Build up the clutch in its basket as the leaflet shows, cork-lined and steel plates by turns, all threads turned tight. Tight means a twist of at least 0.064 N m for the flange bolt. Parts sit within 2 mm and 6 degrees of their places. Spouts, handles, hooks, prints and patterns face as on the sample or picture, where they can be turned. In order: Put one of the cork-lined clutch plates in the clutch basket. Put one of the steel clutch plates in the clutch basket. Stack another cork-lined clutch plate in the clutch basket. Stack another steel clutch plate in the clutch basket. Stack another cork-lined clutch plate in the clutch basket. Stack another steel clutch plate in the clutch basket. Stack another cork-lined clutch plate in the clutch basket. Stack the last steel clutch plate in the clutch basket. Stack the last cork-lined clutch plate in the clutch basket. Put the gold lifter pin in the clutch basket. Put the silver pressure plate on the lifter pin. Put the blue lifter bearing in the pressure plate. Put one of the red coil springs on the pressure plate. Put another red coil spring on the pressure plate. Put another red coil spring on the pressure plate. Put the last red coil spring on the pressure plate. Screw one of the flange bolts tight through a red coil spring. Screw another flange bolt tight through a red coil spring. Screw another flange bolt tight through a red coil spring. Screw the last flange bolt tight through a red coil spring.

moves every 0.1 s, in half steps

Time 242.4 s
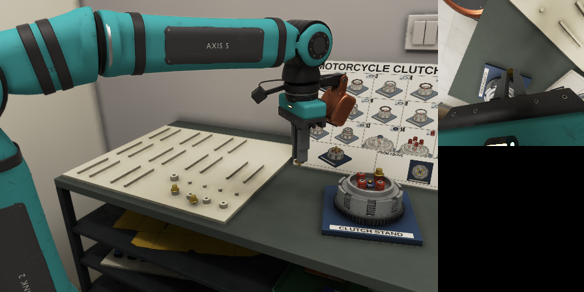C521 R537580431499600500467500594011

R576494476501446498500
R577494474501446498500
R576492475501448498500
R577492475500448500500
R577492474500446500500
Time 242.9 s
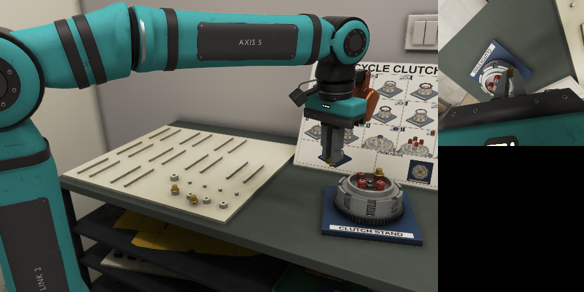C521 R552579426500600501436499577011

R577492476498446499500
R577492474499446499500
R576492474499446499500
R574496475500448500500
R565510478502458499500
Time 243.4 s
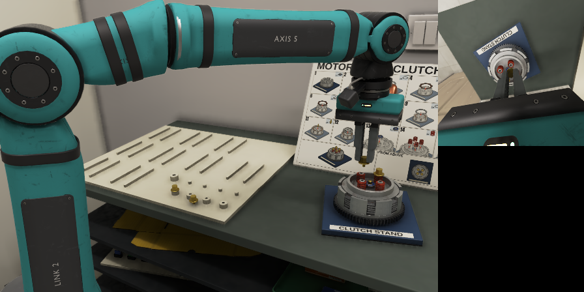C521 R567578422500600500413500550011

R550524483502468499500
R530534489
R515536493
R503526497
hold
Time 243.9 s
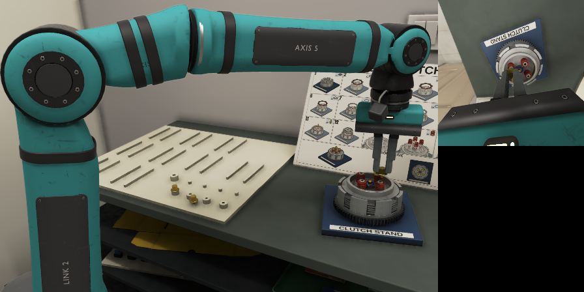C521 R574584419500600500407500538011

hold
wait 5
R496496500
hold
hold
R497498499
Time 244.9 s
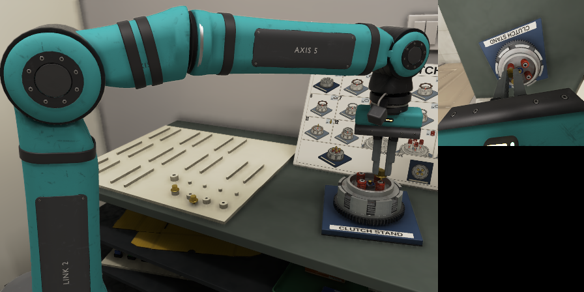C521 R574584420500600500407500538011

R496502502
R496504502
R496508502
R497508499
R497510499
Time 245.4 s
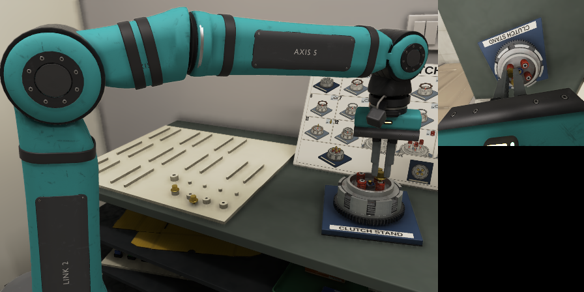C521 R574585420500600500407500538011

R497508499
hold
hold
hold
R498498501500542500500
